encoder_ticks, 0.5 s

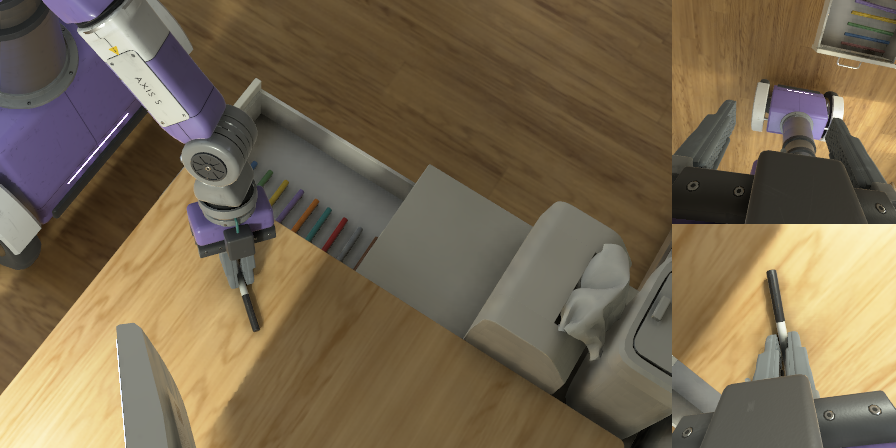R joints -9 64 -23 72 -22 32 55, 630 -233 181, 26 -21 -94, -62 -78 0, 9. L joints -23 18 -13 105 -18 62 20, 422 148 416, 0 0 -100, 0 -100 0, 94. Torso joints 166. Camera 897 -619 1446, -15 37 -92, 84 54 8
1943,2778,1787,2862,1795,2409,2672,9,1788,2256,1904,3246,1844,2752,2274,94,166

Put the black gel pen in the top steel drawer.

1863,2692,1813,2973,1773,2388,2631,0,1788,2256,1904,3245,1844,2752,2274,94,166
